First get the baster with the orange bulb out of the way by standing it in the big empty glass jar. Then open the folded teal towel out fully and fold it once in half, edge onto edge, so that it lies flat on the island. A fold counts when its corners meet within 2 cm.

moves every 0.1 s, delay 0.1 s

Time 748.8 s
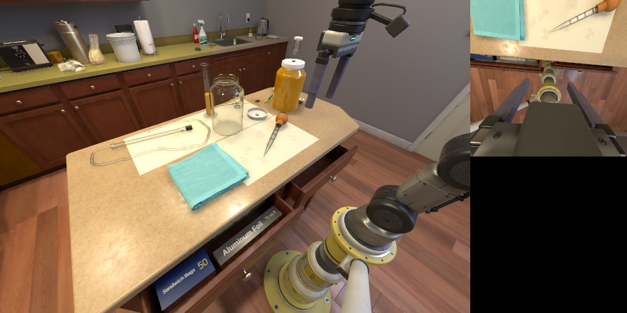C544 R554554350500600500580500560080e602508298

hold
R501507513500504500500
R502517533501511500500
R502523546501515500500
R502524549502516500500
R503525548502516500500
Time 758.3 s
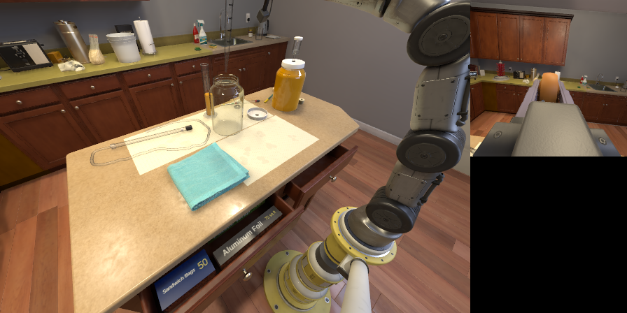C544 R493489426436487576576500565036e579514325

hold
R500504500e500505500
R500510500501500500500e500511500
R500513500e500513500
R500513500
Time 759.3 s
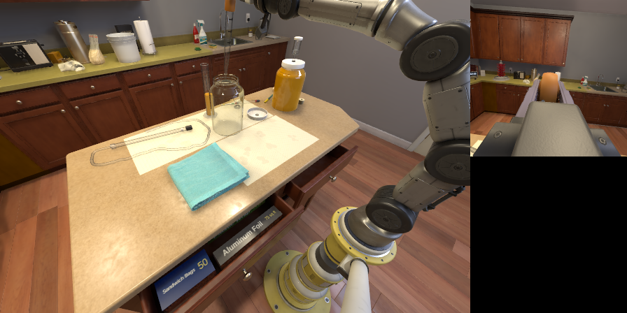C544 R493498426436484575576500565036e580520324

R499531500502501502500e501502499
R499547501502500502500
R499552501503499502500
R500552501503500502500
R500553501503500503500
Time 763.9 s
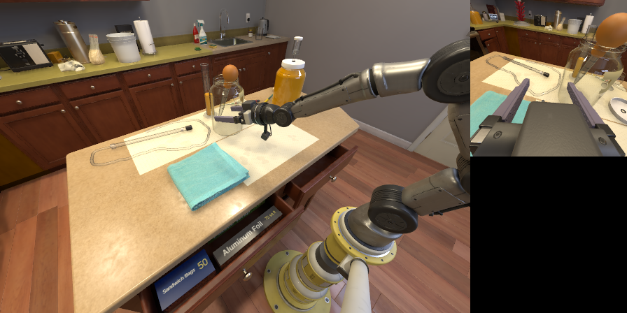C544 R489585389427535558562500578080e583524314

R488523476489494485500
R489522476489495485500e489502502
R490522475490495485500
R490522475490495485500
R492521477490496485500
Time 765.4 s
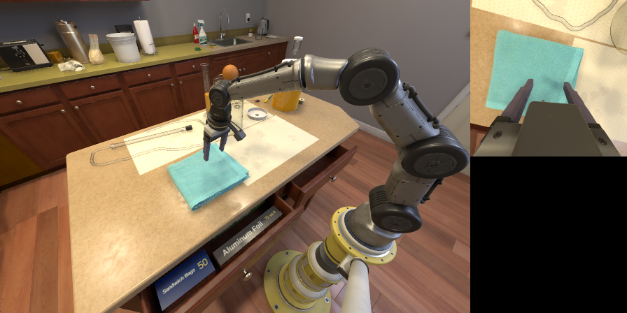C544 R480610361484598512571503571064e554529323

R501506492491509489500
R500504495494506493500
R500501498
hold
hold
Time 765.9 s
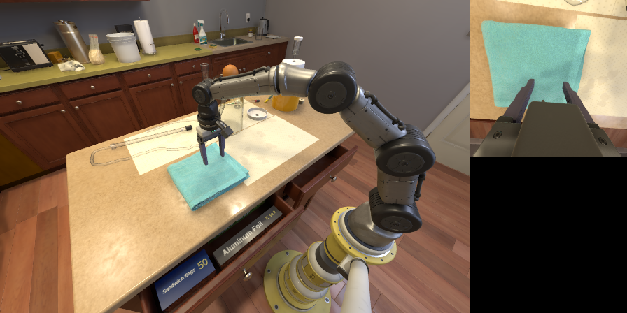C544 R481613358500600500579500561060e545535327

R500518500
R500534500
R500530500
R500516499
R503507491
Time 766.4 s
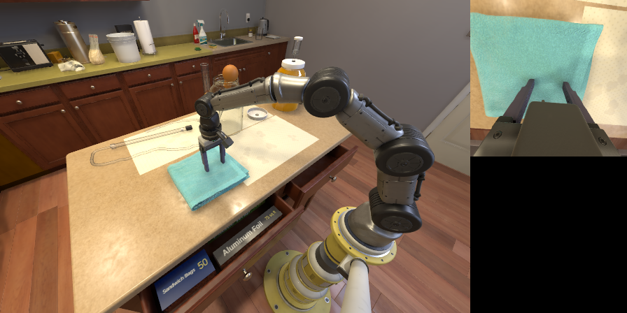C544 R481623358500600500579500561060e543538328

R506502481
R509502474
R510502470
R510502469
R510502470
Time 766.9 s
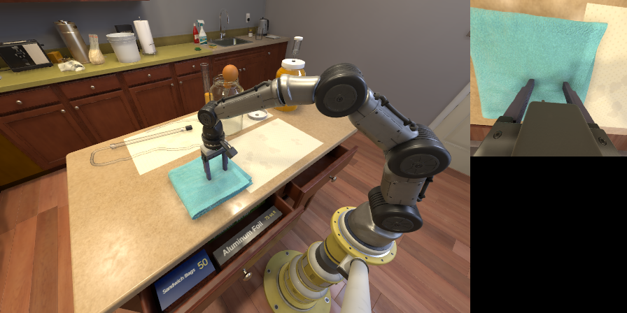C544 R484624348499600501579500561060e547534322

R508502478
R505500488
R504487496498500500500
R507474503497500502490
R518473514495500506500
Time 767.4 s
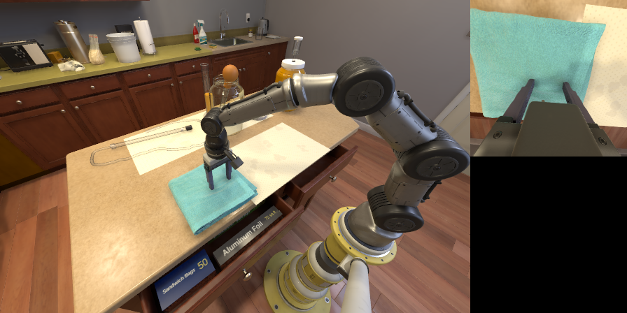C544 R487622339499600500579500561060e551530317

R527482521493500509500
R519491515495500507500
R506497505
hold
R500500500
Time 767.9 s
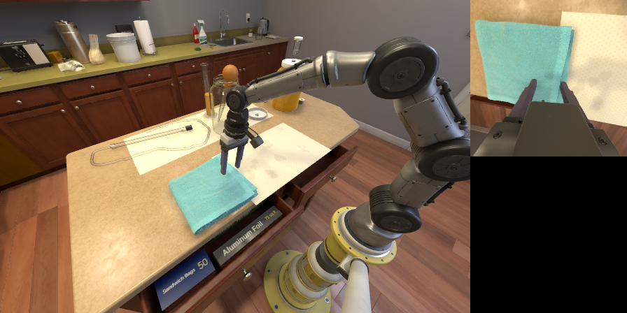C544 R496613345489599492578514560050e563524320

hold
hold
R522504510502500496507
R544509519505500493510
R549514519506500493500
R543519516505500494500
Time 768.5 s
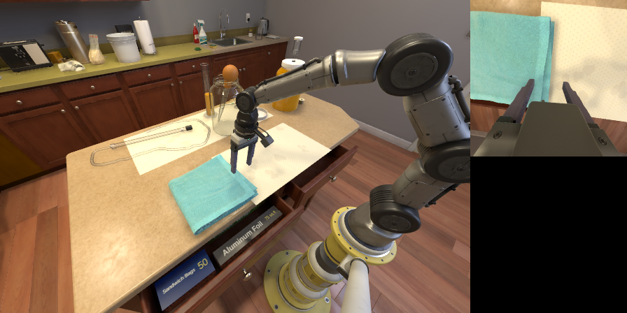C544 R508616350495600497579506561060e567523319

R530523511503500496500
R517523506
R507519502
R501512502
R498506507
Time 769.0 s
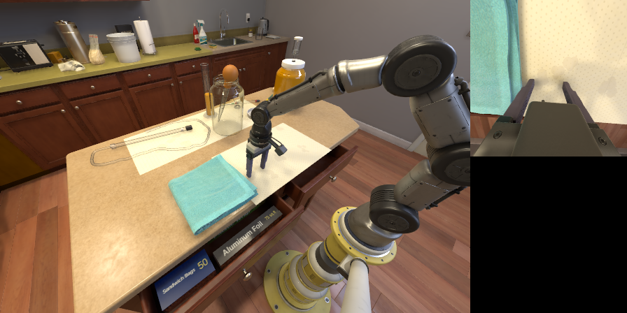C544 R520627354500600500579500561060e571524320

R495502514
R494502519
R494502521
R494502521
R494502522
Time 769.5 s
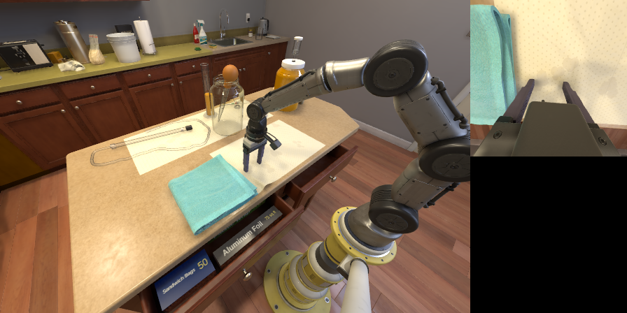C544 R517627363500600500579500561060e567526325

R493502522
R494502521
R496502513
R498498504
R498482497
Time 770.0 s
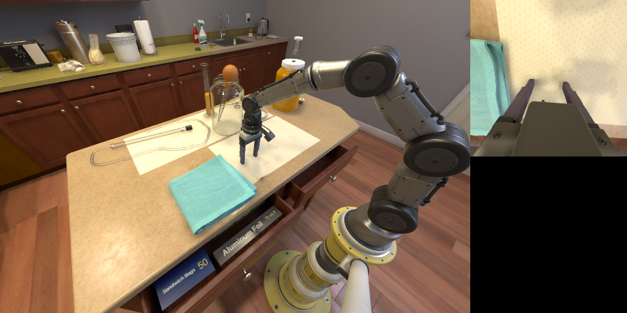C544 R514627372500600500579500561060e563529331

R494466489499500501495
R483471474497500504500
R474485461496500506495
R470493455495500506500
R471494457495500506500
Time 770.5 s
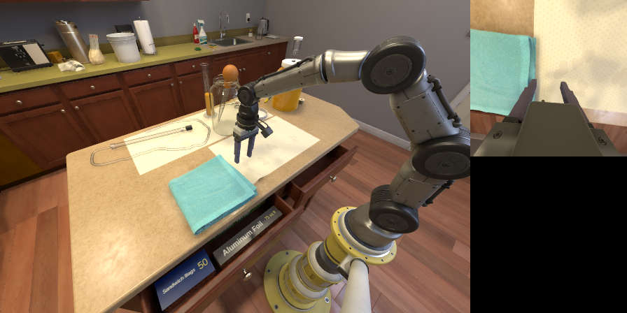C544 R506616359494600496579507561050e565525325

R482496474496500504500
R494498491
hold
hold
R499512501
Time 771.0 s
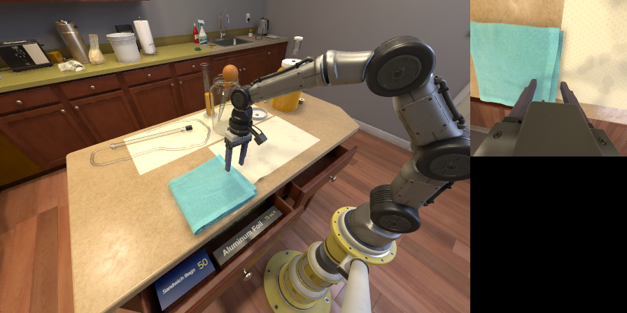C544 R499614350489599492578514560050e564524321

R498523501
R499522501
R499514500
R497506497
R494501495500500500485
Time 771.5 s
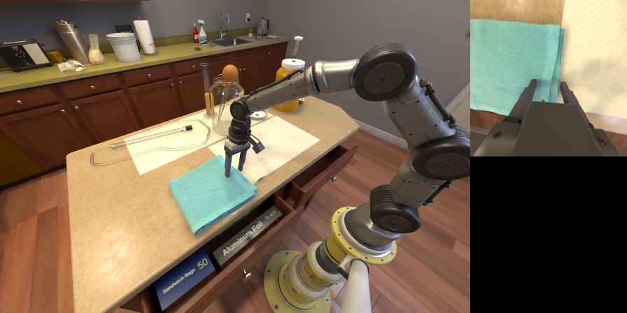C544 R498623350489599491578514560050e561527323

R492499495
R492499494500500500490
R493498494500500501490
R493498495500500501490
R495499497500500500493
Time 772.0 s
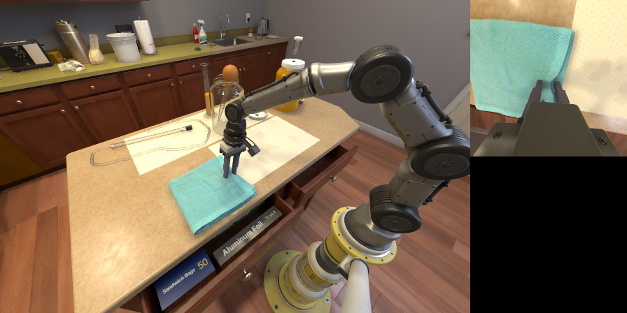C544 R494622347489599492578514561024e559528322

hold
hold
R500500500500500500491
R500500500500500500491
R500500500500500500495
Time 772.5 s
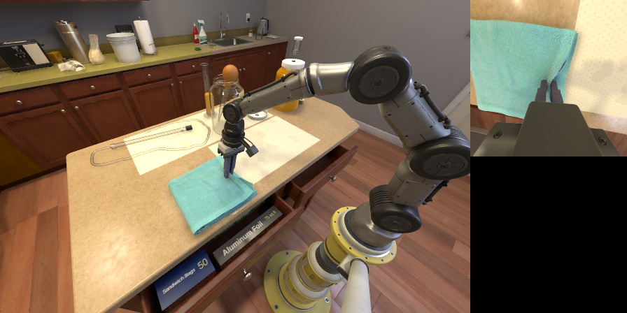C544 R494622346489599492578514561008e559528322

hold
hold
hold
R500498500
R500486500
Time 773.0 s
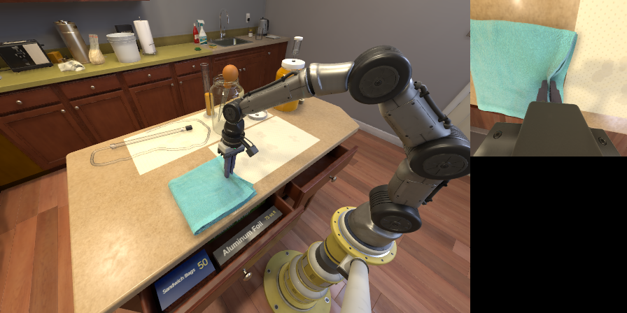C544 R494622346489599492578514561005e559528322

R500475500
R500481500
R500493500
hold
hold
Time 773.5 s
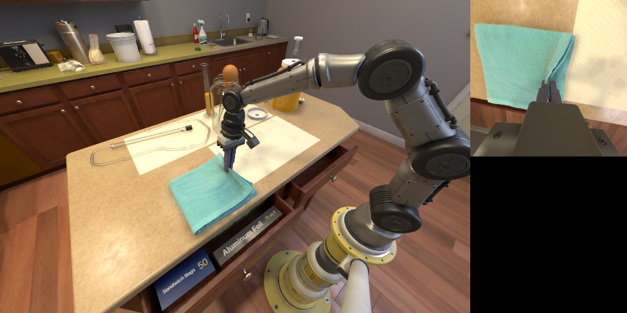C544 R494615346489599492578514561004e561525321

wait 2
R493481494500500502500
R485463488501500503500
R480457485501500504500
R478461483500500503500
R475464481500500503500
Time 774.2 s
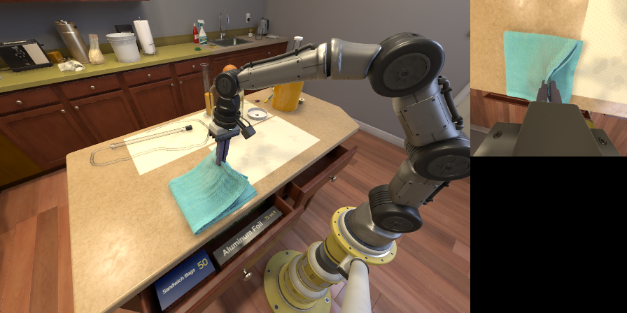C544 R487600341485599493578517561004e562523318

R472468478500500503500
R469473476500500503500
R466477474500500503500
R465481473500500503500
R464486472501500503500
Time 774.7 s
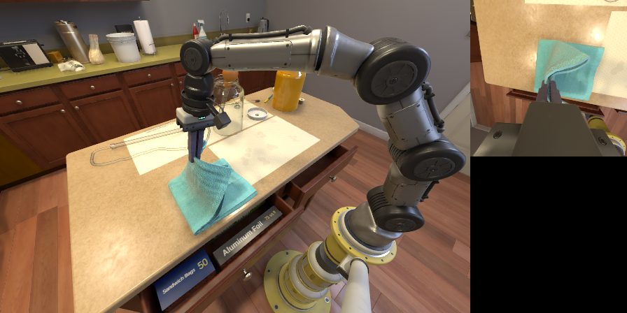C544 R470584328480598494577520561004e554524314

R462492471501500503500
R461496471500500503500
R462501471500500503500
R462506471500500503500
R462511471500500504500
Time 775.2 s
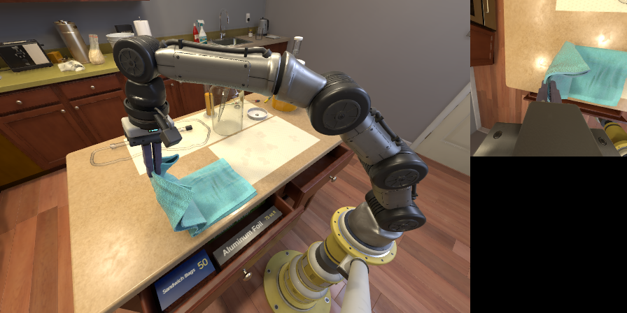C544 R449582312476597495576522561004e537534309

R464515472500500504500
R465520474500501505500
R467525475500501506500
R469529477500500506500
R472532479500500505500
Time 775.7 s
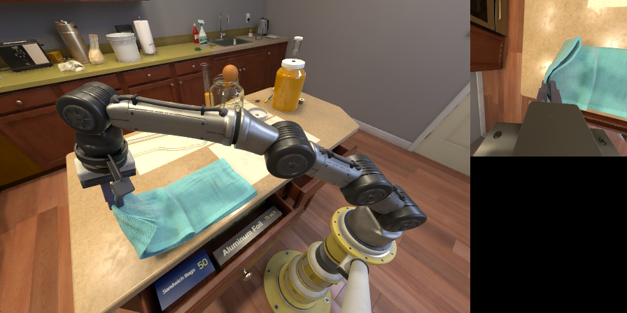C544 R430593297468595496575528560004e521551301

R476535482500500504500
R480536485500500503500
R486536489
R490534493
R492533495501500500500
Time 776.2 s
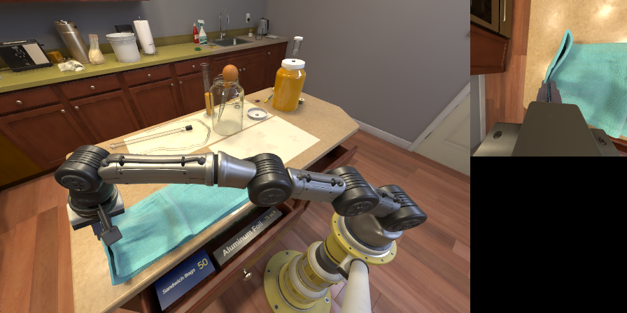C544 R419612289464593497573531560004e514565296

R494531496501500499500
R497519497
hold
hold
hold
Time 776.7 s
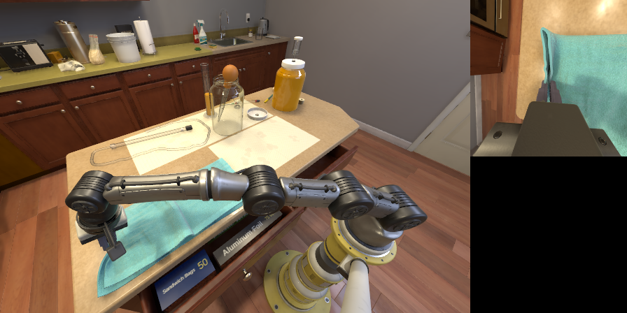C544 R417623288464593497574530561004e512572295

hold
R496501498500500501515
R493501495500500503535
R493502494500500503500
R493500494499500503500
R493495495499500504500
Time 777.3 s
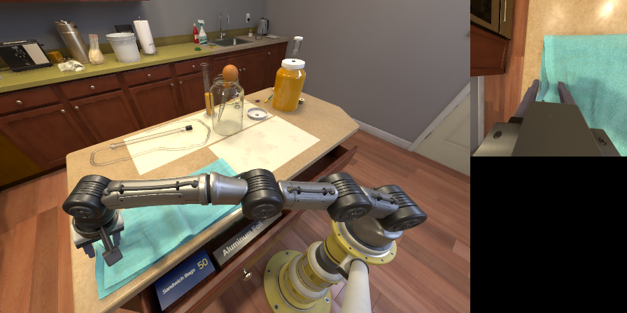C544 R414623286461592497573532561040e511573294

R495485497500500505500
R506474504500501502500
R517468511499504498500
R526477516498509496500
R533492517497514496500
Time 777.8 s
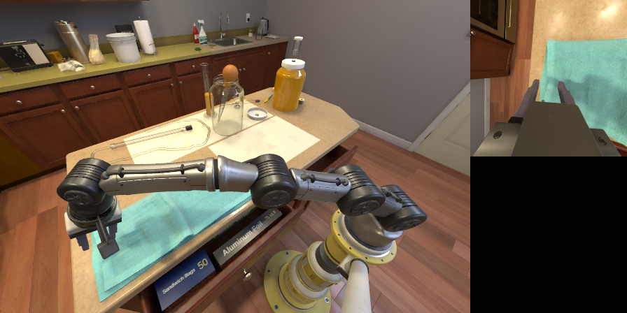C544 R418612288459591498575535557039e515564294

R536500516497517497500
R537502516497518497500
R537503517497518496500
R537503517497518496500
R537503516497518496500
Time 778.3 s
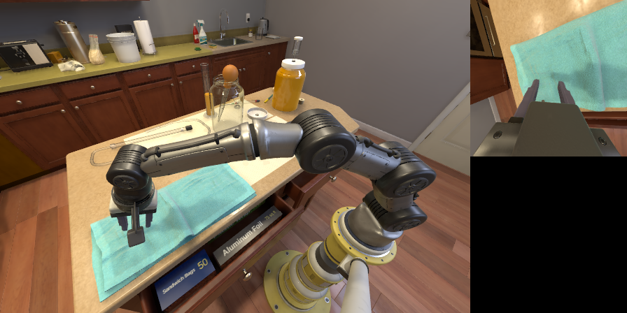C544 R438612297465594505591533527039e531544297

R537502516496518496500
R537502516496517497500
R537503516497517497500
R537503516497518496500
R537503516497518496500
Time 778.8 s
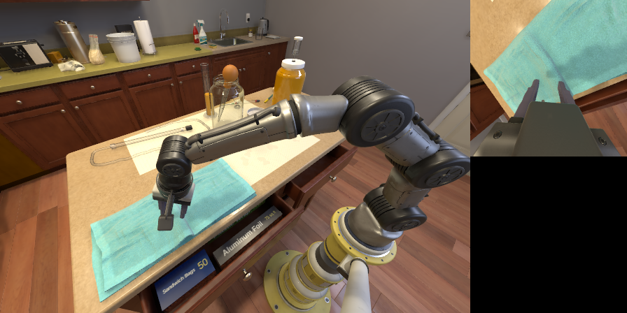C544 R459613306473596509596528493039e544533301

R537502516496518496500
R537502516496518496500
R537503515497518496500
R537503515497518496500
R537502515497518496500
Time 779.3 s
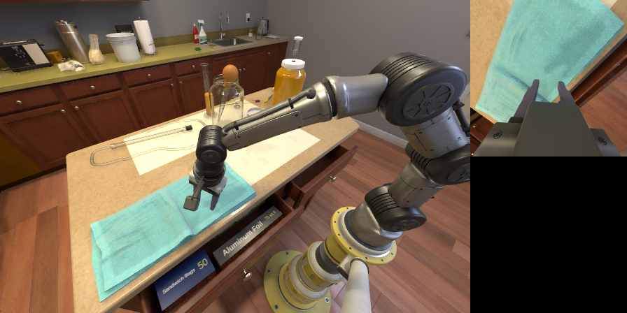C544 R480615314483598510589520458039e557526304

R537502515497518497500
R537503515497517497500
R537503516496517496500
R536502515496518496500
R534502514497517497500
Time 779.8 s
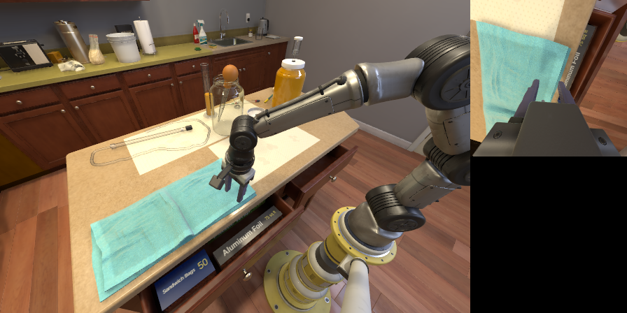C544 R500616323492599507570511430039e569522306

R521502508498510498500
hold
hold
hold
R500499500
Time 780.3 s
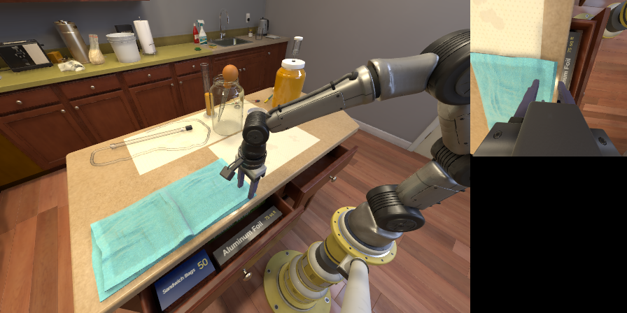C544 R508617325495600506561508421039e574521307

R500501501
R500512501
R499522501
R499520501
R500514501
R498507503
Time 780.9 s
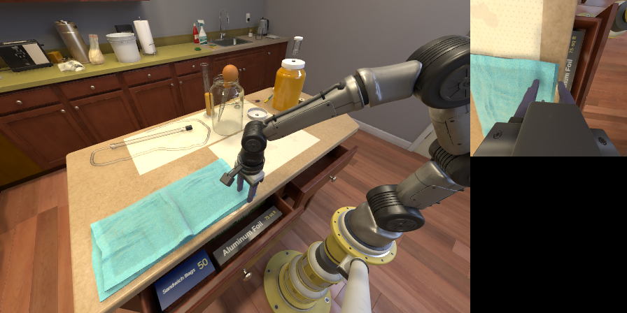C544 R507624326495600506561508421039e571523308

R496502505500500500489
R495499506
R495499506500500500478
R495499506
R496499505
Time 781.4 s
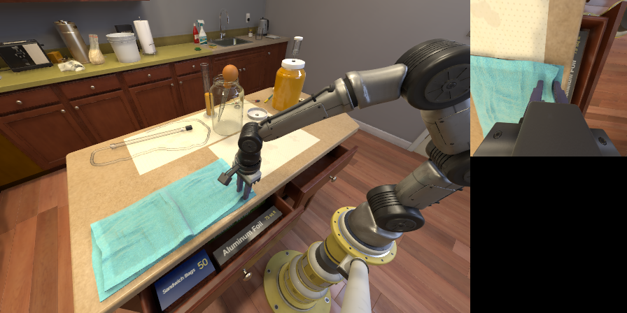C544 R505625329495600506561508421015e568524309

R498500503
R499500501
hold
R500500500501500500492
R500500500501500500492
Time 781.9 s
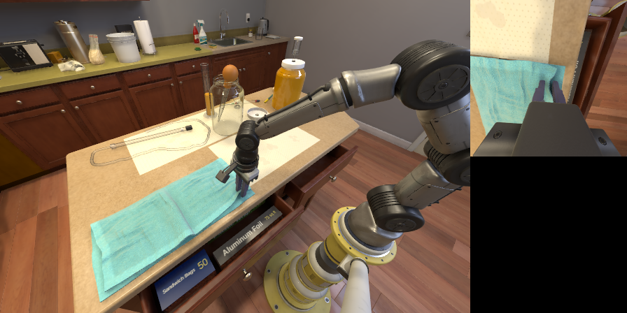C544 R504625330495600506561508421015e567524310

R500500500500500500492
R500500500500500500495
hold
hold
R500500500
R500491500
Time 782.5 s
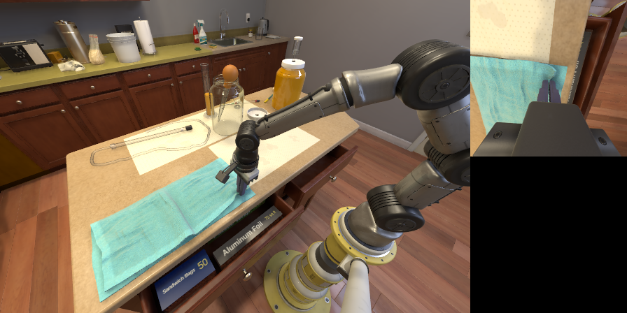C544 R504625330495600507561508421003e567524310

R500482500
R500486500
R500495500
hold
hold
R494480507501500501500
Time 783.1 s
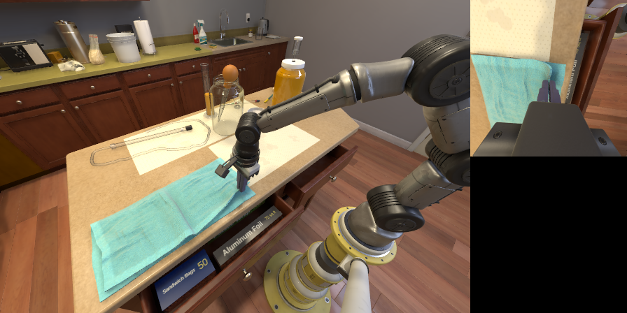C544 R504620330495600506561508421002e569522309

R489460514503501502500
R486455518503501502500
R483459521503500502500
R480463525503500502500
R477466528503500502500
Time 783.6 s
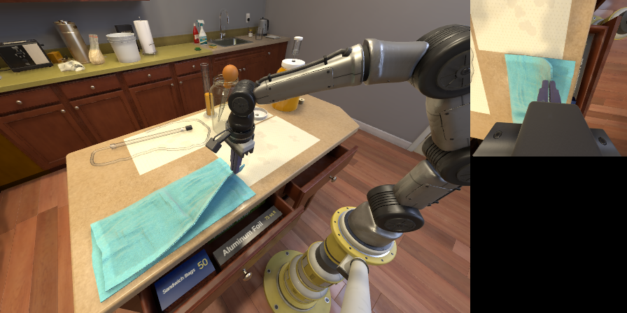C544 R498602338492599510560513421002e570520310

R475471531503500502500
R473475533503501503500
R471481535503501503500
R469486537504500502500
R469491538504500502500
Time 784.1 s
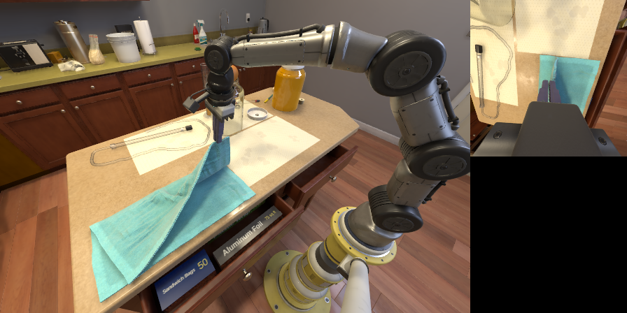C544 R484586355488598515559519422002e559523318

R469496538503500502500
R469502539503500502500
R468507539503500503500
R469513538504501503500
R470519536504501504500
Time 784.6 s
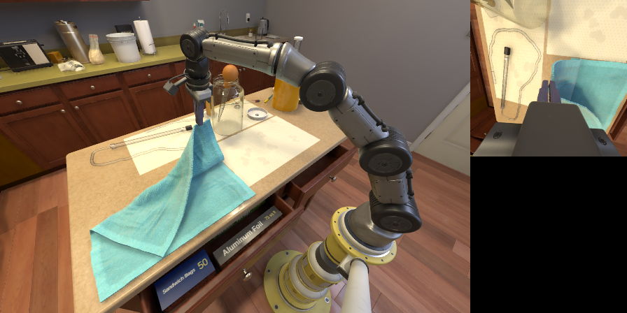C544 R467585376485597520558525423002e540538331

R472525533504500504500
R474529530504500505500
R478534527505500504500
R481536523504500504500
R486537517503500503500
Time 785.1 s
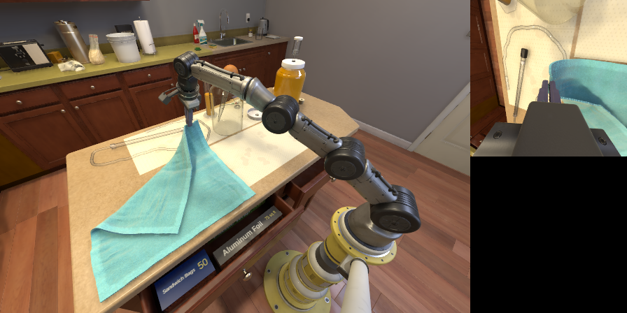C544 R453600394479594527556534424002e527559342

R490536512502501501500
R493534508501501499500
R495531506
R497519503
R498506501500500500500
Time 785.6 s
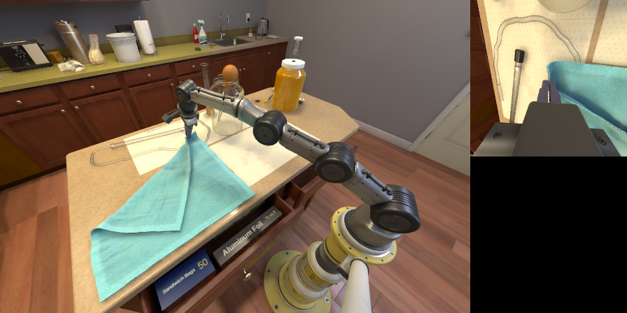C544 R448619401478593530555537425002e524571345

R499500500
hold
hold
R498501503501500501517
R495502506502500502536
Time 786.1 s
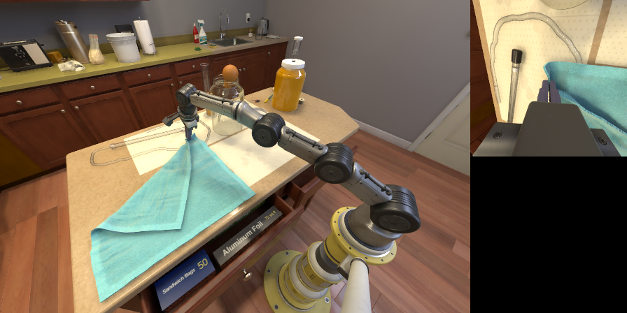C544 R447621401478593530555537425002e523572346

R494503508502500503500
R493503509502500504519
R490501512504500506500
R489496514505500507500
R497480504
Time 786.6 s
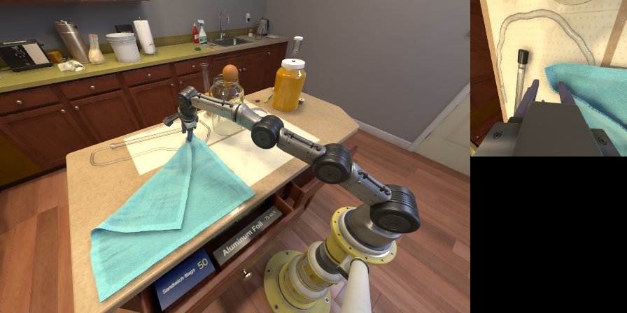C544 R443622405472590534552544427040e523574347

R506467490500500500500
R509469475498499497500
R509482464497498496500
R509493454496497496500
R508501449496497495503
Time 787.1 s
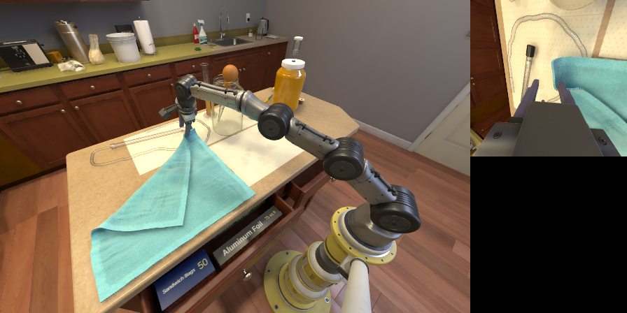C544 R445610397471590534553544428040e527561341

R507505447496497495500
R507505447495496495500
R507504447495496495500
R507505447495497495500
R507505447496497496500
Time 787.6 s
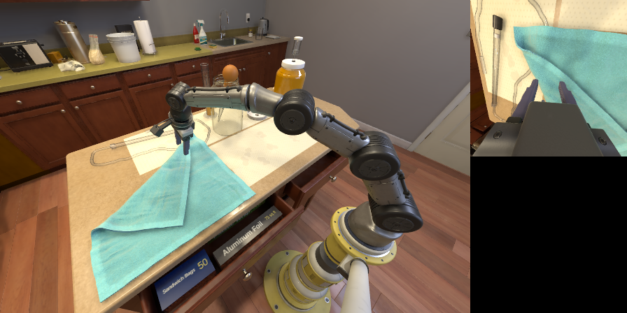C544 R449611368478594525561533428043e531548327

R507504447496496496503
R507504447495496495500
R507505447495497495500
R507504447495497495500
R507504447496496495500
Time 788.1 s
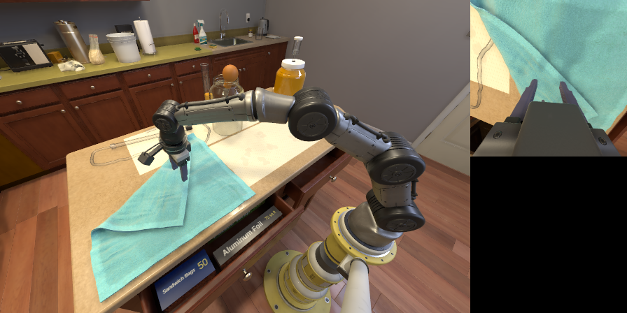C544 R453614339484598516568522430046e534542315

R507504447496496495500
R507504447495497496500
R507504447495497496500
R507504451496497495500
R504503470
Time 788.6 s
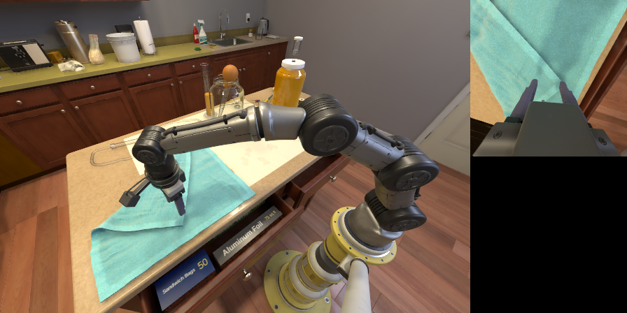C544 R457616309492599507574511434046e534541303

hold
R500500500499500500500
hold
R500502501
R501511504
